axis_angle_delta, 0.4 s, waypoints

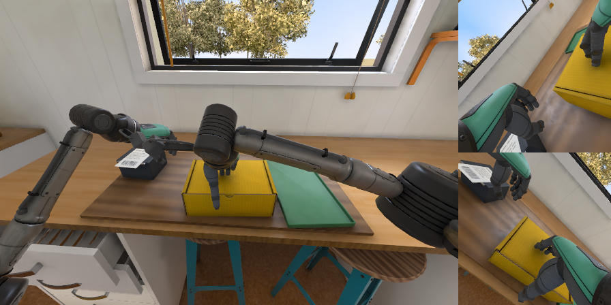R 479 29 108, 1 -3 -100, 100 2 1, 96, tips 15 -8 124, 21 102 125, 4 107 124, -13 103 121, -28 101 104. L 604 191 123, 26 -4 -96, -81 54 -24, 28, tips 15 -24 125, 21 -67 126, 4 -67 125, -12 -68 122, -27 -70 110. Base. Head 0 22. Camera 157 0 400, 86 0 -51, 0 -100 0

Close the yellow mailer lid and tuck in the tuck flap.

right position: 0.3 -3.2 2.4; rotation: -0.20 0.96 -0.18 0.4; thumb: 0.0 0.0 0.0; index: 0.0 -0.1 0.0; middle: 0.0 -0.3 0.1; ring: 0.0 0.0 0.0; little: 0.0 0.1 0.0
left position: -0.4 4.4 -0.1; rotation: 0.27 -0.67 0.70 17.0; gripper: 2.4; thumb: 0.0 -0.2 0.0; index: 0.0 0.0 0.0; middle: 0.0 0.2 0.0; ring: 0.0 0.0 0.0; little: 0.0 0.0 0.0
base: 0.0 0.0 0.0
head: -0.1 0.1
